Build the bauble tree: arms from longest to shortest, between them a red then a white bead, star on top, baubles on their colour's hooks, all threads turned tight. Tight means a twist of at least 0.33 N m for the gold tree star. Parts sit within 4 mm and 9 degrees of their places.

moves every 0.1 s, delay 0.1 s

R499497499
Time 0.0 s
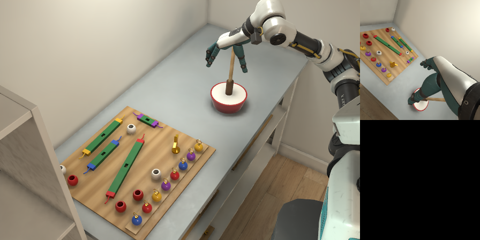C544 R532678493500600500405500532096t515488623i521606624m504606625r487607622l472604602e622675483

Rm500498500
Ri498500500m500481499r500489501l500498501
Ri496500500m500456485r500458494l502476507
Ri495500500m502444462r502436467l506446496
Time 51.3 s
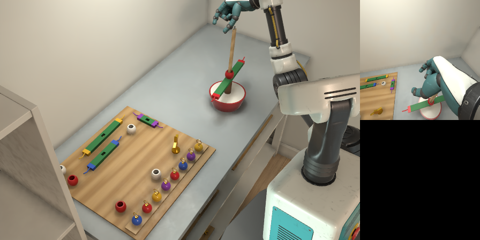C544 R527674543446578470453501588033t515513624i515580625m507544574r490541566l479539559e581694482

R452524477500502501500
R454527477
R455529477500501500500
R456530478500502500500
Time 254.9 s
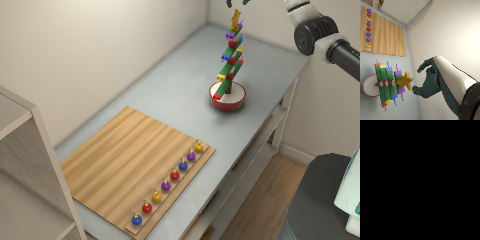C544 R545653550491597523404497473027t515518624i521575625m506545563r490543556l478542551e594646485

hold
hold
hold
Rt500497501i500505501m500499504r500500501
Rt500488502i500513502m499497521r500494511l502496504
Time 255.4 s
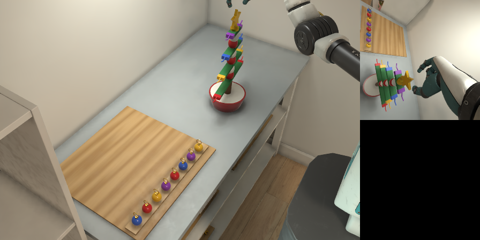C544 R545653551491597523404497473027t515518624i521575625m506545563r490543556l478542551e594646485

Rt500481501i500524500m498515549r499500541l503493524
Rt500476498i500524498m498547555r496538563l499510550
Rt500481497i500515498m499557539r498567552l494550552
Rr499563524l491565529
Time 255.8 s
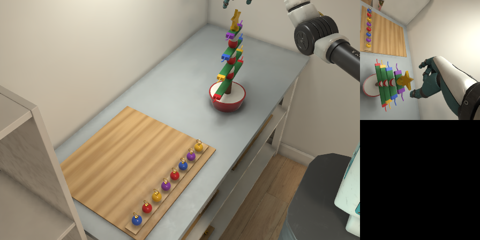C544 R545653551491597523404497473074t515496625i521601625m504570619r489556612l480539589e594646485

Ri500503500m500519502l494553502
Rt500498500m500512500r500511498l499521494
Rl500508496
R501498498l500505498
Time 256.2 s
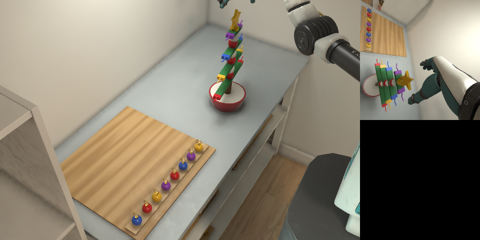C544 R545653551491597523404497473096t515488623i521605625m504603626r488606622l472600604e594646485

Rr500501500
hold
R501498497500501500500t500510502i500495501m500494500r500494500l500496502
R502500495501503500500t500516502i500488501m500488500r500488500l500490505
R503502491502504500500t500515501i500489500m500488500r500488500l500490505
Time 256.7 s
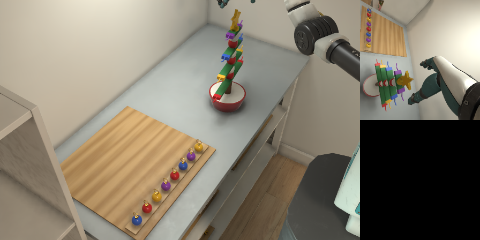C544 R545653550491597523404497473094t515493624i521601626m504603625r488603622l472600605e594647485

R504503487502504500500t500510500i500493499m500488500r500488500l500488504
R504503486501504499500t500509499i500492499m500488500r500488500l500489502
R503502489t500511500i500489500m500488500r500488500l500494501
Rt500505500i500488500m500490500r500490500l500496500
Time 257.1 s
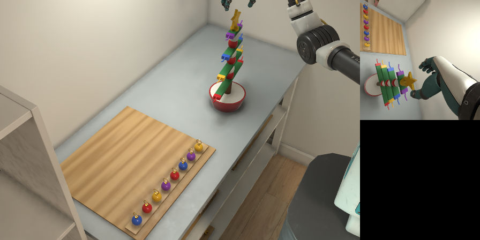C544 R547655547493596526402498479064t515508624i521588625m504587625r488587622l472585610e598656485

Rt500504500i500495500m500495500r500495500l500497500
Rt500502500i500496500m500497500r500497500
Rt500506499i500497499
Rt500502500i500498500
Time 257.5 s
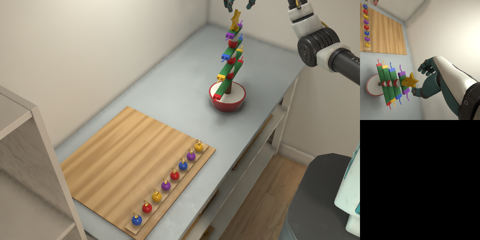C544 R547655546493596526402499479047t515516624i521578625m504579626r488579622l472581610e598656485

Rt501507499i500496499m500497499
Rt500499500i500501500m500499499 B501506500
B503516500
R498497496m500501501 B505528500
B508539500
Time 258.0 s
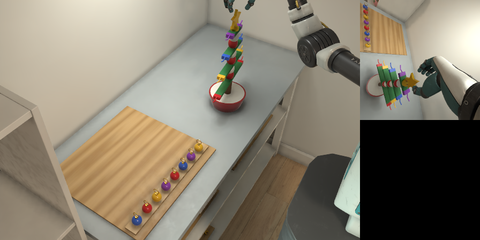C544 R545655544493597525402498479046t515517624i521578625m504578625r488579622l472581610e594656480

B510550500
B511558500
B511563500
B512566500
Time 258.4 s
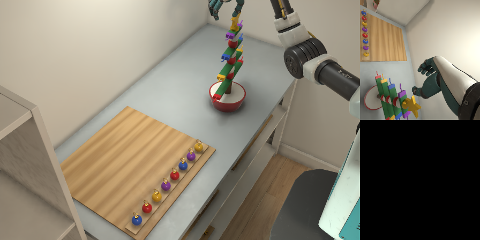C544 R528655527493596526402499479047t515516624i521578625m504578626r488579622l472581610e578656463

B513566500
B513565501
B512563501
B511559500
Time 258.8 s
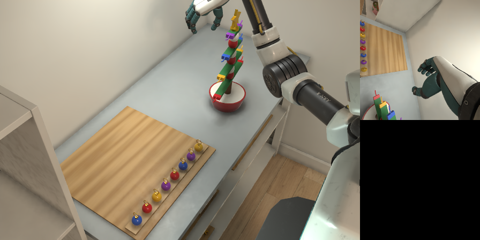C544 R509655506493596526402499479047t515516624i521578625m504578626r488579622l472581610e559656443

B509551500
B508542500
B506531500
B504520500
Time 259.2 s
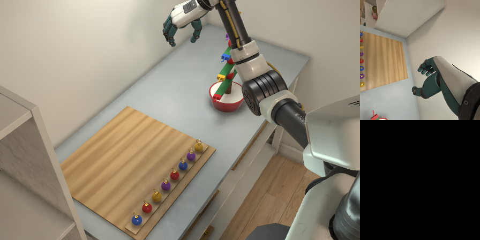C544 R495654491493596526402499479047t515516624i521578625m504578626r488579622l472581610e547656429

hold
hold
hold
hold
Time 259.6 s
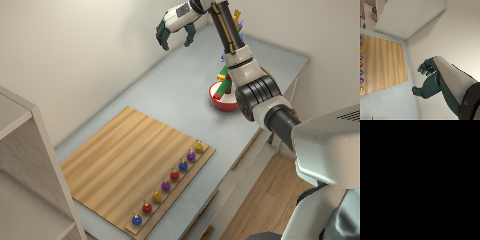C544 R493655489493596526402499479047t515516624i521578625m504578626r488579622l472581610e545656428

hold
hold
hold
hold
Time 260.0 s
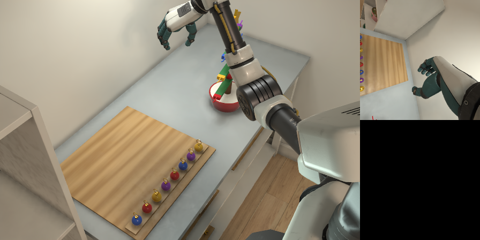C544 R493655489493596526402499479047t515516624i521578625m504578626r488579622l472581610e545656427

hold
R502504498501502501500
R503512497502504502500
R504526495504507501500
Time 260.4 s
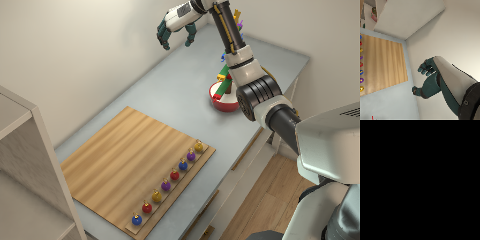C544 R493656489493596526402498480047t515516624i521578625m504578626r488579622l472581610e548659427

R506538495506510500500
R507549494507512499500
R509553494507512499500
R509554494507512499500
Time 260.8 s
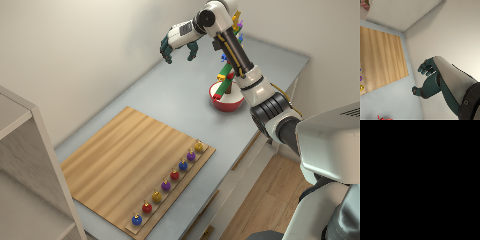C544 R496673488497594535400499494047t515516624i521578625m504578626r488579622l472581610e562676424

R509554494506512498500
R510555493505512498500
R510554492505512499500
R512554491505511499500
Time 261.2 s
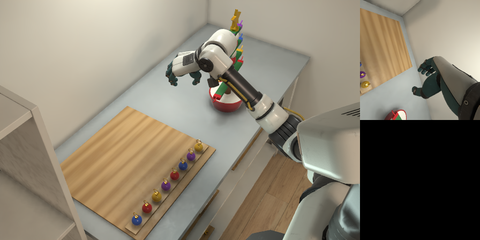C544 R500695486506591542401501511047t515516624i521578625m504578626r488579622l472581610e574689417

R513553490504511499500
R514553490503511499500
R513553490503511500500
R514554489503511500500
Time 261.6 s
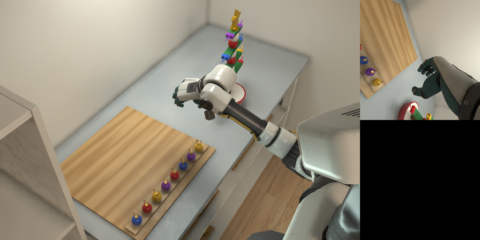C544 R505717483513588545404501526047t515516624i521578625m504578626r488579622l472581610e581699406

R514552489503510500500
R512547490502508500500
R510542492501506500500
R506531495501504500500
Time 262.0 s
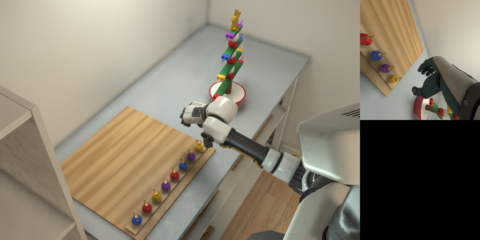C544 R511737479519587546408500538047t515516624i521578625m504578626r488579622l472581610e583707396

R502521497
R500509499
R500502499
hold
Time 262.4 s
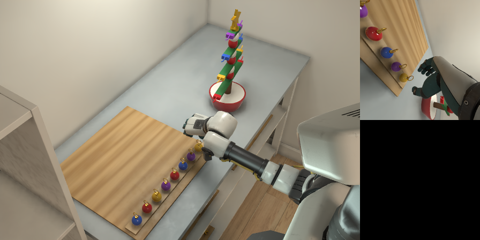C544 R512745479520587546409500541047t515516624i521578625m504578626r488579622l472581610e582709393

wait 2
R499498499
R498498500
hold
R499498500
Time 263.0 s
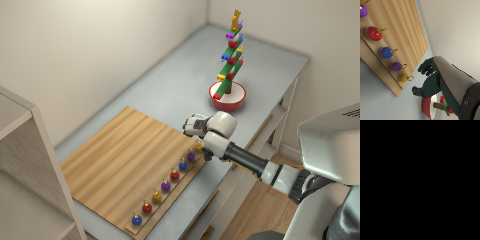C544 R512745479520587546409500541047t515516624i521578625m504578626r488579622l472581610e582709393

hold
hold
hold
R500505499
R500512499
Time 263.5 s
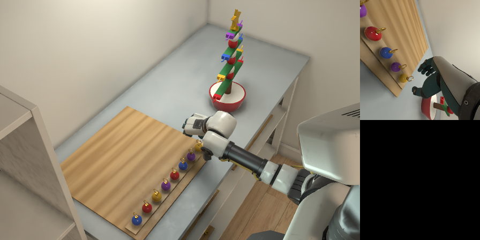C544 R512746479520587546409500541047t515516624i521578625m504578626r488579622l472581610e581709393

R500521499
R500526499
R500526499
R500522499
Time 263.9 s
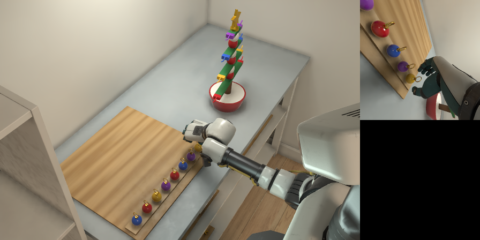C544 R512756479520587545409500541047t515516624i521578625m504578626r488579622l472581610e579711390

R500515499
R500511498
hold
hold
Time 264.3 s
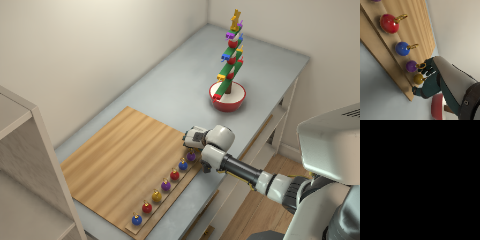C544 R512761479520587546409500541047t515516624i521578625m504578626r488579622l472581610e577712389

hold
Rt500506500i500495500m500493499r500494500l500496500
Rt500502500i500499500m500499499r500493500l500493500
R500499499t500506499i500497500m500498499
Rt500504500i500496500m500495500r500495500
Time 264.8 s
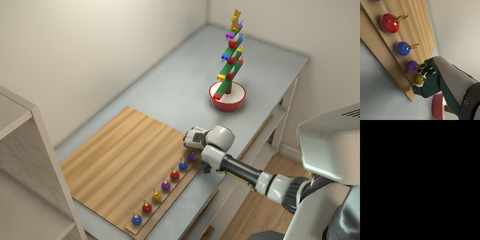C544 R512761479520587546409500541041t515519624i521576625m504576625r488573622l472575610e577712389

Rm500496500r500495500l500496500
Rt500502501i500496501m500496501l500496500
Rt500503500i500496500m500496500r500497500l500496500
Rt500504500i500496500
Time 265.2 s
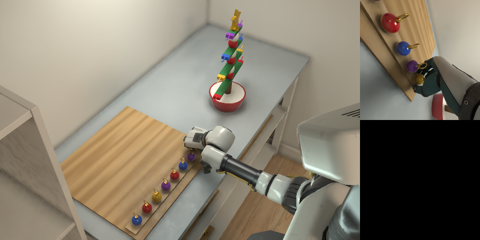C544 R512762479520587546409500541032t515523624i521571626m504570625r488568622l472571610e577712389

Ri500498500m500499500
R500498499500500499500t500507498i500496499m500499499r500497500l500497500
R500497499t500509498i500495499m500498499
R500491499m500497499
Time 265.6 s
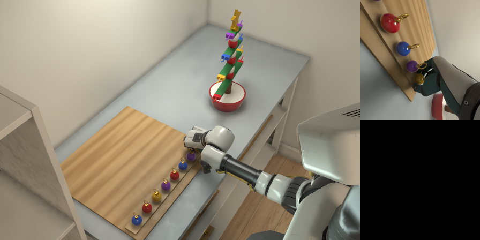C544 R512761479521587546409500541029t515526624i521570626m504570625r488565622l472568610e577712389

R500484499i500493499m500495499r500498500l501498500
R501473500t500505499i500495499
R501465502m500496499
R503461508500499500500
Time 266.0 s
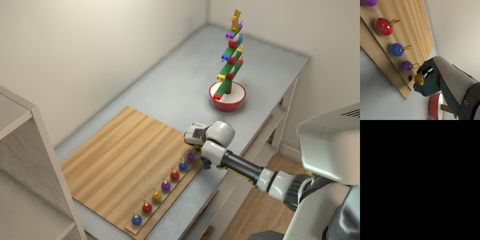C544 R512752479521586546409500541028t515526624i521569625m504569625r488564622l473566610e580710391

R506462514500498500500t501507499m500497499
R509460522500498500500
R512458528500497500500
R514459534500497500500
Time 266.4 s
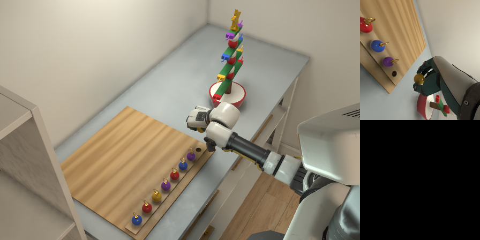C544 R515737487519587546407500538028t515525624i521568625m504569625r488563622l473566610e585702402

R516463537500497500500
R517469540500497500500
R518475541500497500500
R517482538500496500500
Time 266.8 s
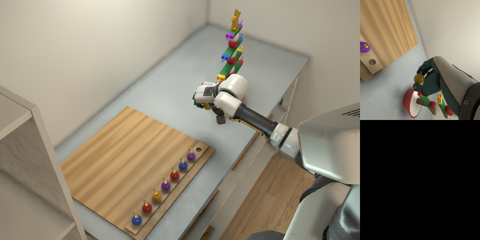C544 R522725504517587547406501534028t516525624i521569625m504569625r488563622l473566610e586691413

R515488532500495500500t500509498
R511496522t500510498i499495499
R508501514
R504502506t500507498i500496499
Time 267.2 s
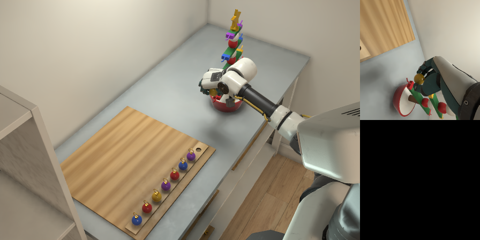C544 R527723514515587547404501530028t515526624i521569625m504569625r488563622l473566610e583686417

Ri500496499
R500498498501500500500
R500498498
hold
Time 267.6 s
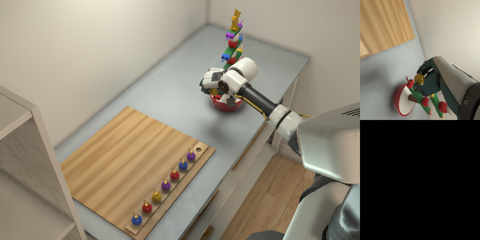C544 R527724515515587548404501530028t515526624i521569625m504569625r488563622l473566610e583686417

R501498501
R504499505500499501500
R507501509
R509502512
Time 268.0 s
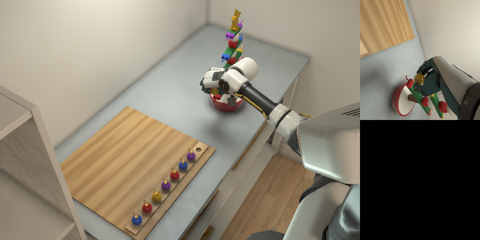C544 R528724517514587548404500529028t515526624i521569625m504569625r488563622l473566610e582685418

R508503512
R506502511
R504503507
R502503503501500500500
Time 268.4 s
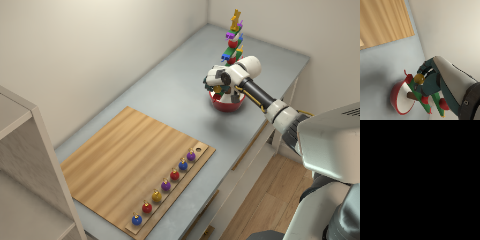C544 R531726522514587548404500529028t515526624i521569625m504569625r488563622l473566610e578683420

R502503500
hold
R500498498
hold
